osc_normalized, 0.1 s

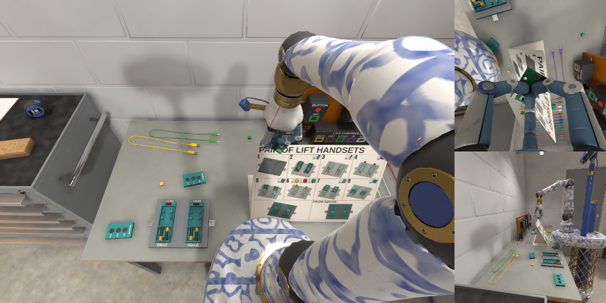R 373 23 330, 1 0 -100, 73 -68 1, 7, tips 0 -11 133, 10 6 133, -10 5 133. Base. Camera 12 151 794, 58 0 -82, 0 -100 0

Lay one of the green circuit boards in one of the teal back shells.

[-0.015, 0.096, -0.033, 0.003, 0.000, -0.085, 1.00, 0.000, 0.000, 0.000, 0.000, 0.000, 0.000, 0.000, 0.000, 0.000, 0.000, 0.000, 0.000]
